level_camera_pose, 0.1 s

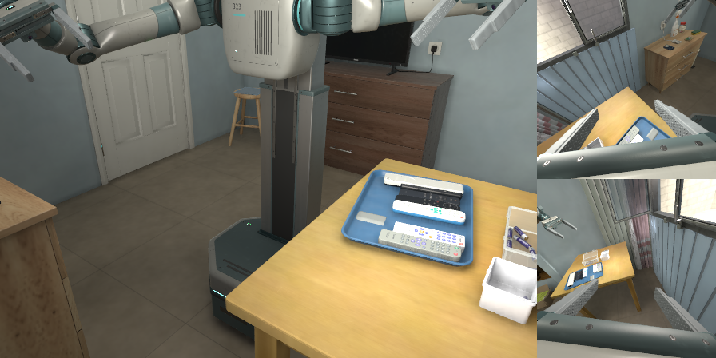R -437 141 860, 73 48 -49, -68 37 -64, 128. L 331 93 790, -67 65 -37, -42 7 90, 128. Camera 526, 0 44 90, 100 0 0
R391535465573548451432537436128 L583523447433565463458507590128

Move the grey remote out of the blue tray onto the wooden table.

R392536465572548451432536436128 L583525447435565461454507589128
